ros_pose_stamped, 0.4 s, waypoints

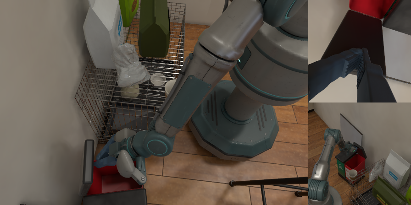R 633 479 557, 72 17 -67, -22 97 0, 0. Camera 467 626 1190, 2 -53 -85, -99 -11 4
pose: {position: {x: 0.6325, y: 0.4787, z: 0.5567}, orientation: {x: -0.102, y: 0.909, z: 0.047, w: 0.402}}
gripper: {position: 0.0000}

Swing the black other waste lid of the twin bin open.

pose: {position: {x: 0.6596, y: 0.4854, z: 0.5645}, orientation: {x: -0.102, y: 0.907, z: 0.046, w: 0.405}}
